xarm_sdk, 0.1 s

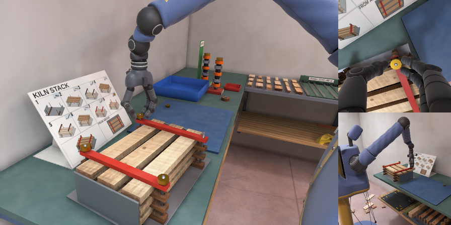R 783 23 1015, 0 0 -100, -28 -96 0, 31, tips 0 -27 176, 15 26 178, -15 26 178. Base. Camera 193 617 1372, 55 -74 -39, -79 -61 5
arm.set_servo_cartesian([783.4, 23.3, 1014.6, 179.9, 0.0, -16.0])
arm.set_gripper_position(172)
arm.move_thumb(0.0, -27.0, 176.3)
arm.move_index(15.2, 26.3, 177.8)
arm.move_middle(-15.2, 26.4, 177.7)
base.move(0.0, 0.0, 0.0)

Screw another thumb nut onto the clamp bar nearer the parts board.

arm.set_servo_cartesian([782.6, 22.5, 1013.8, 179.9, 0.0, 10.8])
arm.set_gripper_position(174)
arm.move_thumb(0.0, -26.6, 176.2)
arm.move_index(15.2, 26.0, 177.9)
arm.move_middle(-15.2, 26.7, 177.7)
base.move(-0.1, 0.0, 0.0)
